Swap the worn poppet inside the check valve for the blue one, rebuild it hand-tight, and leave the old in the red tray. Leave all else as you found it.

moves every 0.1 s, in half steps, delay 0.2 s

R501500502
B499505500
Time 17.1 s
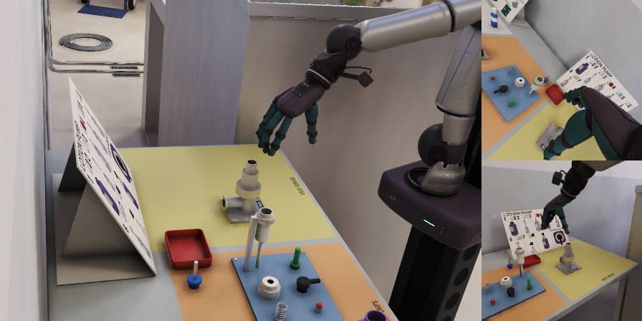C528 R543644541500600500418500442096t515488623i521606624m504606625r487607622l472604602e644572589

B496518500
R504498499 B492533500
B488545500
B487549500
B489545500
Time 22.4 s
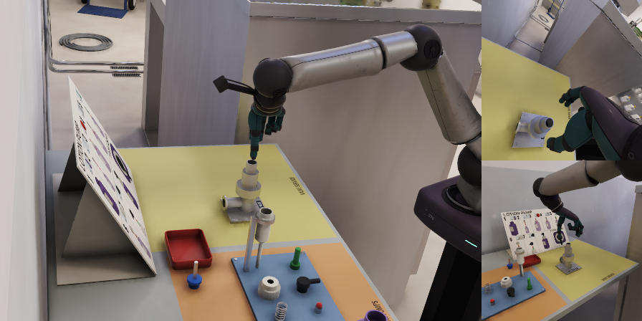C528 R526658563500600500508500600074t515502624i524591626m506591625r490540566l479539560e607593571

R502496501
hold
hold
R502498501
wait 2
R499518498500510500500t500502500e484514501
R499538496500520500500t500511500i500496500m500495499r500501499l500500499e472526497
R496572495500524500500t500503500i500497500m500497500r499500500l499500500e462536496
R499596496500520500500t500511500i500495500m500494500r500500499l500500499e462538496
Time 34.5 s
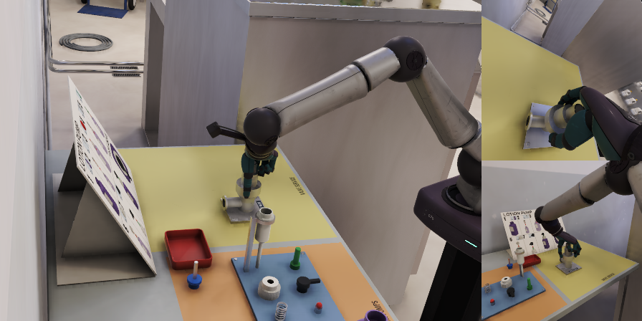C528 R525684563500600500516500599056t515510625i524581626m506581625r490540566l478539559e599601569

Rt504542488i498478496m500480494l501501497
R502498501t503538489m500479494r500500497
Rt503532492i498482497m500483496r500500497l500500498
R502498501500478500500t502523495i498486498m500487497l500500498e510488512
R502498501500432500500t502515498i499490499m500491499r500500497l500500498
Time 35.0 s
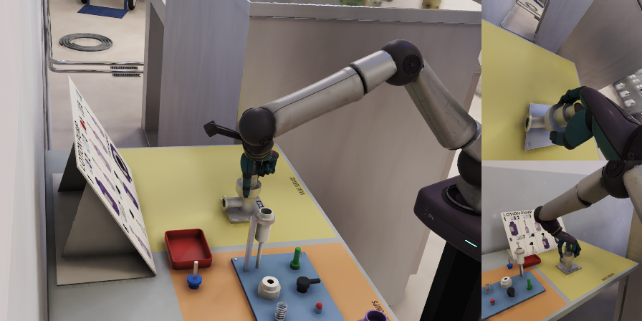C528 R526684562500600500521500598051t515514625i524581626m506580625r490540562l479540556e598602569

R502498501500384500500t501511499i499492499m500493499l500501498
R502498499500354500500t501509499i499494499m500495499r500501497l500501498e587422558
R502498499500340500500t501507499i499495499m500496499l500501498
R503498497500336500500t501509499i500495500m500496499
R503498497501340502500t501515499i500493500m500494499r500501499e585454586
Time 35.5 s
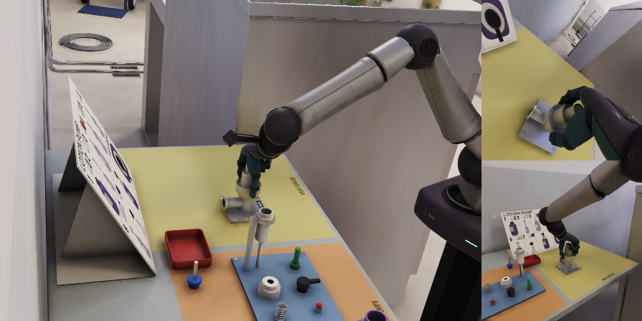C528 R525684563501600500464500593053t515512624i524580625m506580625r490541559l478541553e606594574

R505496496499352502500t501523497i499489499m500491498
R506498498499362502500t501525496i499488498m500489498
R504500499498372501500t501523496r499501499l500501499e522528635
R504500499498378501500t501521497m500489498
R502498499498380501500t501518497i499488499m500489498e485610696
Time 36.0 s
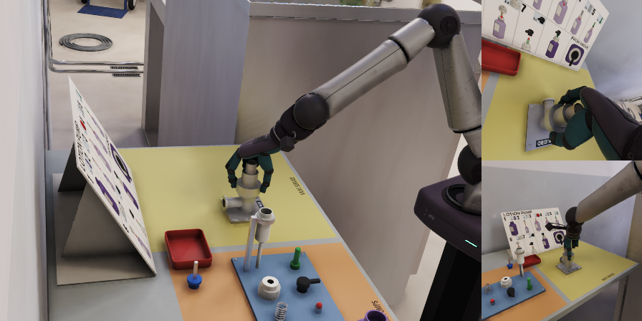C528 R526684563501600501402501517052t515514624i524581625m506580625r490542557l478541552e621585590

R502498499496380501500t501517498m501491498r500501499
R502496501494376502500t502516498i499489499
R502496501494370500500i499490499
R502496501496360499500i499491499e426700583
R502496501496350499500
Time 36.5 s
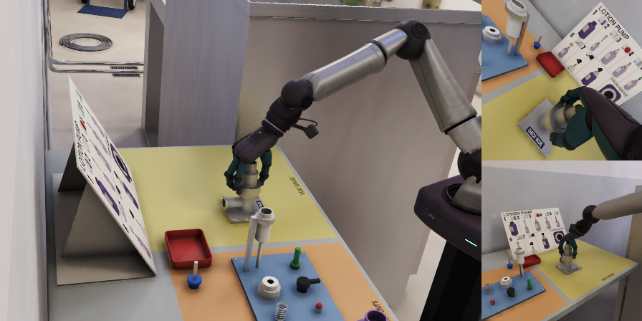C528 R525684562500600502420501440052t514513624i524580625m506580625r490543556l478542551e618605623

R502496501496342499500
R504498501495350497500t500511499i499494499m500495499e390604429
R504498499497386497500t499503500i500498500m500499500
R504498499498444499500t499498500i500501500m500502500
R504498501499524498500t499496500i500503500m500504500
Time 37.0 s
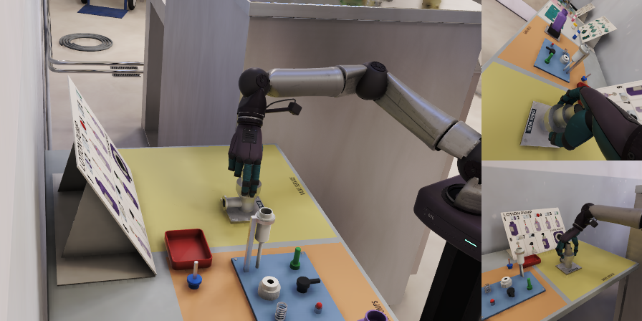C528 R525684562499600501506501400053t516512624i525580625m506580625r490543556l478542551e602636629

R504498501499592498500i500504500m500504500e567460560
R504498501499634498500
R504498499500650500500r500499502l500499501e605386547
R504498499498648501500i499501500r500500504l501498505
R506500498497640503500t500501500i499500500r500499504l500498503
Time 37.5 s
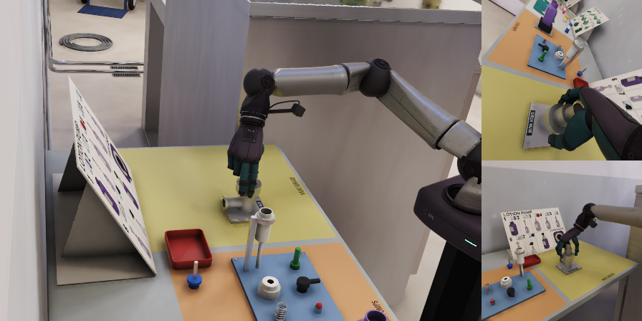C528 R525684563500600501475501403061t515508625i525584625m506584625r490543556l478542551e604635631

R506500498497632503500r500498506l501498505
R506500498499626502500r500498505l500499504e554314345
R504498501499622502500r500499505l501499504
R502496501499622502500
R501490502499622504500r500500503e515410317
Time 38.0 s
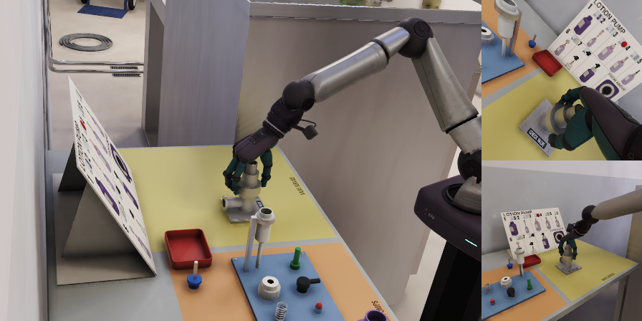C528 R526684562502600501408502460061t515509625i524584625m506584625r490541563l478539557e619602621

R501488502500626506500e497448345
R499486502502638506500e474482372
R499490502504652505500e448512390
R499490502505662503500m501499500e427536402
R501494502505666503500t500505500i500495500m500495500l500500501e410558411
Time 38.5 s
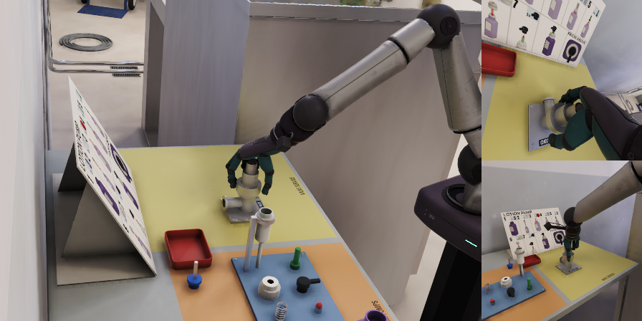C528 R526684562502600499409502542061t515509625i524585625m506585625r490540567l479539559e620585589

R502496499504668501500m500495500r500500499
R504496499504662501500i500495500m500495500
R505496496504624499500t501508500e424574451
R505496496504572499500t503526496i499489499m500490498r500500497l501501498
R504496499502490499500t504540489i498481497m499482495
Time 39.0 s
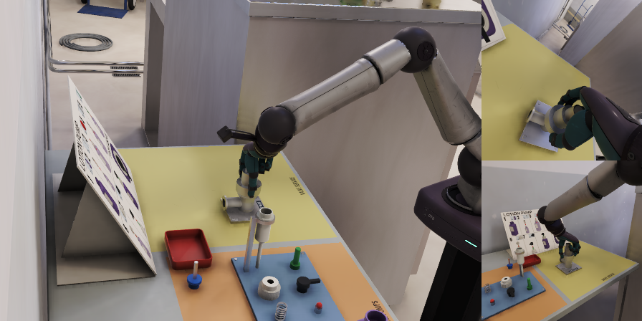C528 R525684563500600499496501600055t514511625i524581625m506581625r490541566l479539560e604595572

R502496501500420500500m499481494r500500497l501500497
R502496501500370500500t503535491i498479497m500480495r500500497l501500497e578428548
R502496501500346500500t502529493i498483497m501484496
R502496501501338502500t501523496i499487499m501488498r500500497l500500498
R504496499501336502500t501518497i499491499m500492498r500500497l500500498e588446583
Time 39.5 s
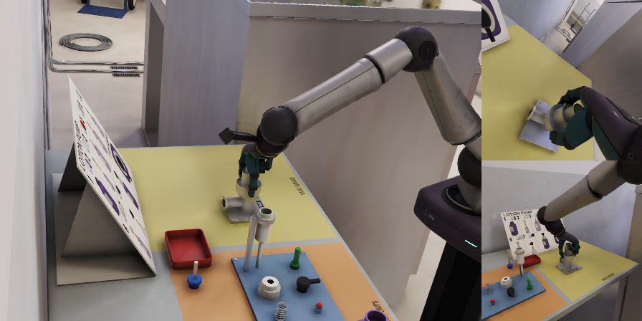C528 R525684563500600499472501596051t515514625i524580626m506580625r490540562l479539556e605595572

R504496499501346502500t501514498i499494499m500494499l500500498
R504498499501358502500t500510499i499495499m500495499r500501497l500501498
R504498499501368502500t499507499i499496499m500496499l500501498e529516625
R504498499499376502500t499509499i499494499m500495499
R502498499499380502500t500514499i499491500m501492499r500501499l500501499
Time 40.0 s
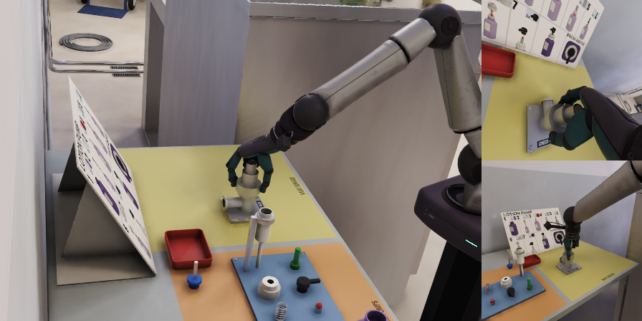C528 R525684563501600500403501524053t516513624i524581625m506580625r490541558l479540553e620585588

R502496501496380501500t501520497i499487499m501488498e478636702
R501494502496378501500t502523496i499486498m501486497r500501499
R501494502494374502500i499487498m500487497r499501499l500501499
R501494502496364501500t503522497i499488499m500488498
R501494502496354499500t502520497i499490499m500490498e414688549
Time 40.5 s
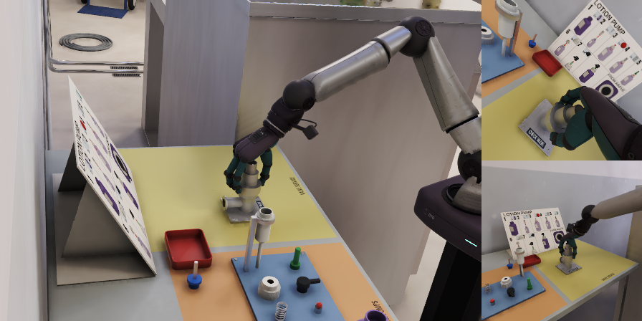C528 R526684562501600502416502446052t514513624i524580625m506580625r490542557l478541552e619601620

R502494501496344499500t501520497i499491499
R502496501496340499500t500516498i499492499m500493498
R504496501495370497500t499507500i500497500m500497500
R504496499495412497500t499499500i500501500m500501500e433546438
R504496499498452499500t499497500i500503500m500503500
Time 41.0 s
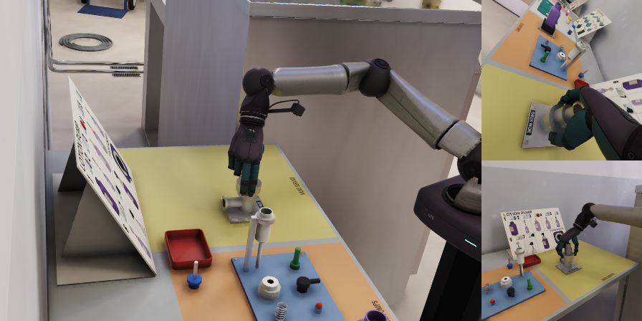C528 R525683562499600501499501400052t516512624i524580625m506580625r489543556l478542551e603634630

Rt499496500i500504500m500504500
hold
Rm500502500r500499501l500499501
Rt499500500r500499504l500500503
Rl500499504
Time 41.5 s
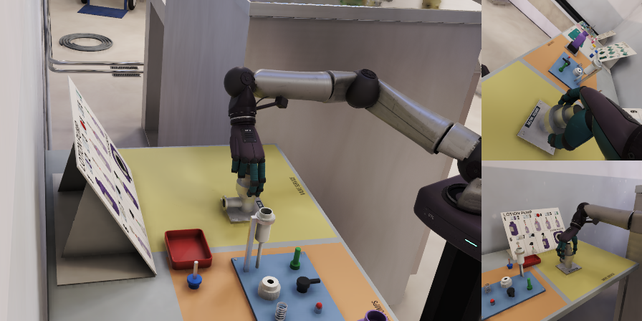C528 R525683562500600500528500404061t516508625i524584626m506584626r489542556l478542551e595640623

R502498501500504500500r500499507l501498506
R502498501500542500500t500501500i499500500
R502498501502590499500r500499505l501499502e566466564
R502498501500632500500l500500502
R504498499500652500500
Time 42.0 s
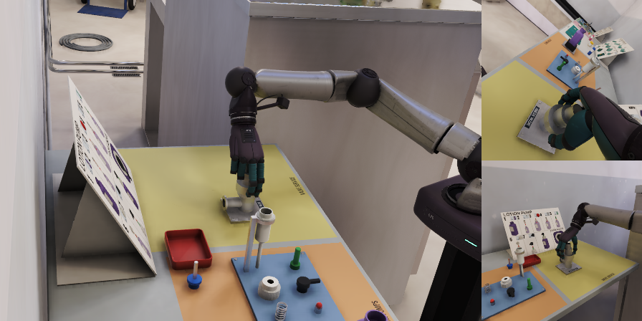C528 R525683562500600500524500403061t515508625i524584626m506584625r490541563l478540557e596639623

R506498498497652503500e605358520
R506498498497644503500l501500501
R506500498497634503500
R506502498497628503500e558314361
R504500499499624502500
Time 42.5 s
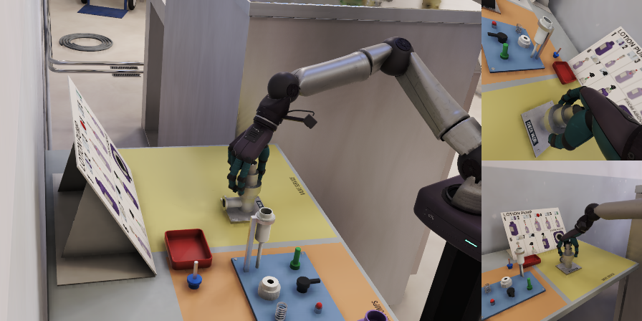C528 R525683563501600502430502429061t515509625i523584626m506584625r490540566l478540559e614619632

R502496501499622504500
R502490501499622504500e519400312
R501486502500624506500r501500500e504440339
R499486502502634506500e481474368
R499490502504646505500m501500500e455504386
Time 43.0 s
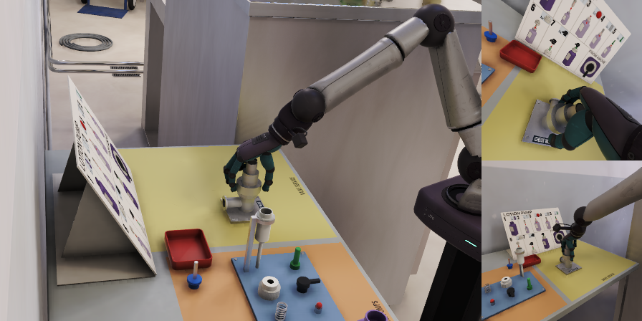C528 R526684562502600500400502503061t515509625i523584626m506585625r490540566l479540559e621588600

R498492501503658503500e432528399
R500494500505664503500t500502500i500498500m500498500e414552410
R502496499504666501500t500504500i500496500m500495500r499500500
R506498498504666499500i500496500m500495500
R505498496504636499500t501500500i500499500m500499500
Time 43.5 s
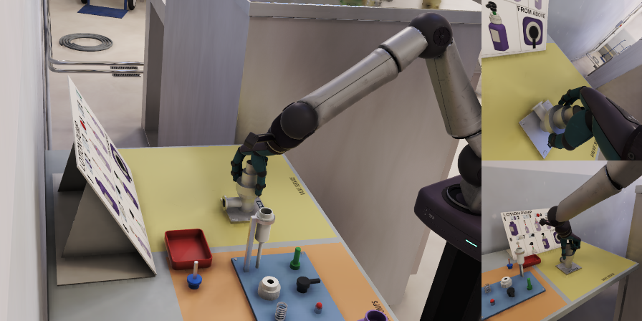C528 R525683563500600498449501586060t515509625i523584626m506584625r491540566l479540559e613588579

R505498496503590497500t501513499i500495500m500495499r500500499l500500499
R505498496501514498500t502530494i499487498m499487496r500500497l500500497e486514496
R504498499502438499500t504544487i498479496m499479494
R504496501500380500500t503538489i498480496m499480494r500500497
R504496501500350500500t502535491m500480495r500500497l501501498e590422560
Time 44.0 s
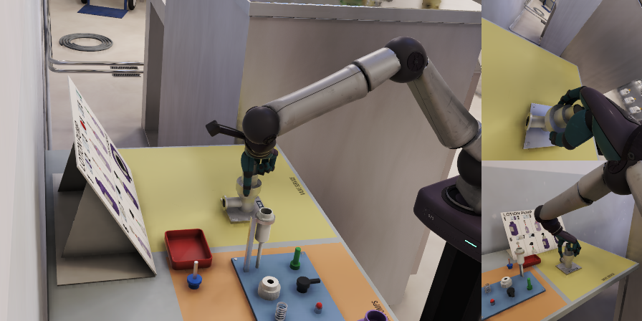C528 R525683562500600500511500599052t515514624i524580625m506581625r490540564l479540558e600600569

R504496501500338500500t501528494i499484498m501484497l501501498
R504496501502334499500t500521496i499488499m501488498r500500497l501501498e590442583
R504496499501342502500t499516498i500492500m501492499r500501497l500500498
R506498498501354502500t499512499i500494500m500494499l500500498
R506498498501364502500t498508499i500496499m500495499r500501497l500500498e537508616
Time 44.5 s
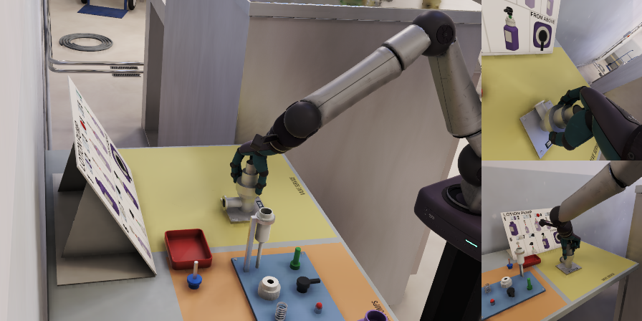C528 R525683563501600500423501564052t516513624i524579626m506579625r490540560l479541555e615587579

R504500499499372502500t498506499i499496499m500496499r500501498l500501498
R504500501499376502500t499507499i499494499m500494499
R502498501497378503500t500511499i499492500m500491499r500501500e482620701
R501496502497378503500t501518498i499488499m500488498
R501494504496374501500t502523496i499487498m501486497r500501500
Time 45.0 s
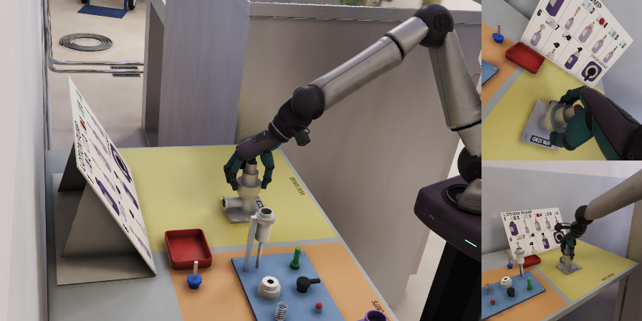C528 R526683562502600501401502488053t514513624i524581625m506581625r490541557l478541552e622589602

R501494504496366501500r499501499e440700625
R501494504496356501500t502522497i499490499m501489498
R501494504496346501500t501519498i498491499m500490498l500500499
R502494501496340499500t501518498i498492499m500491498e387634455
R502496501496358499500t499509499i499495499m500495499
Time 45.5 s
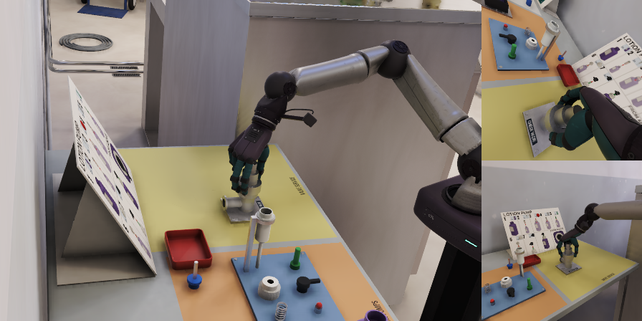C528 R525683562500600502453502412052t516513624i525579625m507580625r490543557l478542552e613621632

R502496499496398499500t499500500i500499500m500499500l500500501
R502496499498468499500t498497500i500501500m500502500
R502496499499546498500t498496500i500503500m500504500e532486531
R502496501499608498500t499497500i500503500
R504498501500644500500
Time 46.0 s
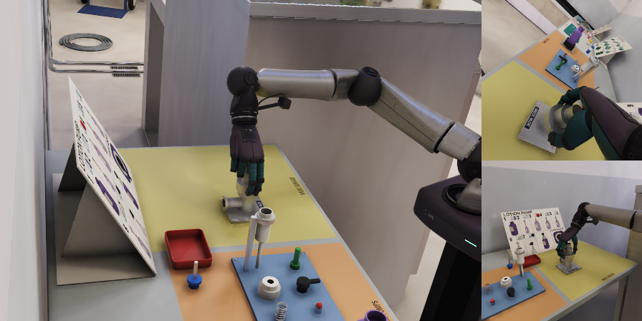C528 R525683562500600500520500402056t516510625i524581625m506581626r489543556l478542552e596639624

R506498498498652501500
R506500498497648503500e598338485
R506500498497640503500i500501500r500500503l500500501
R504502499497632503500t500501500r500500504l501498503
R504500499499626502500r500499504l501499503e548322326
